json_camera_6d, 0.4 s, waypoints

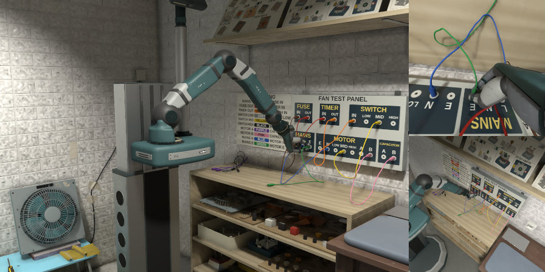R 491 53 1760, 96 16 23, -24 89 38, 0, tips 16 37 123, 16 56 125, 6 44 67. Base. Camera 457, -1 -99 -14
{"arm": {"position": [0.491, 0.053, 1.760], "rotation": [0.143, 0.422, -0.895, -0.237, 0.893, 0.383], "gripper": 0.000, "thumb": [0.016, 0.037, 0.123], "index": [0.016, 0.056, 0.125], "middle": [0.006, 0.044, 0.067]}, "base": [0.000, 0.000, 0.000]}

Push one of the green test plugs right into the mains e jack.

{"arm": {"position": [0.500, 0.049, 1.767], "rotation": [0.149, 0.422, -0.894, -0.231, 0.894, 0.383], "gripper": 0.000, "thumb": [0.019, 0.064, 0.110], "index": [0.022, 0.028, 0.110], "middle": [0.006, 0.044, 0.063]}, "base": [0.000, 0.000, 0.000]}
